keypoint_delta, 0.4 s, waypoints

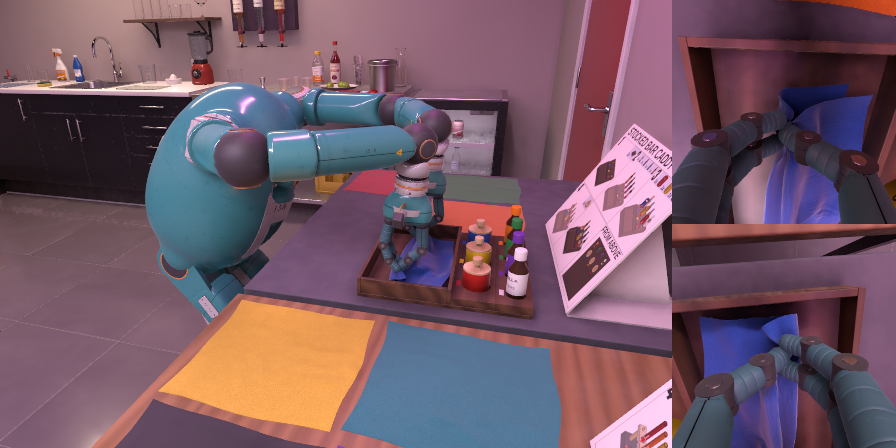R 114 428 829, -9 100 3, -94 -10 32, 0, tips 0 -4 145, 12 4 147, -12 1 145. L 178 433 1001, -9 100 2, 95 9 -31, 0, tips 0 4 142, 12 -6 145, -12 -7 146. Base. Camera 485, -1 38 92, 100 2 0

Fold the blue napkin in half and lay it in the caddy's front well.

R481518506489500503489498503t500529480i500475486m500480488 L482514505490499505490497505t500486492i500512495m500514494 B500500500
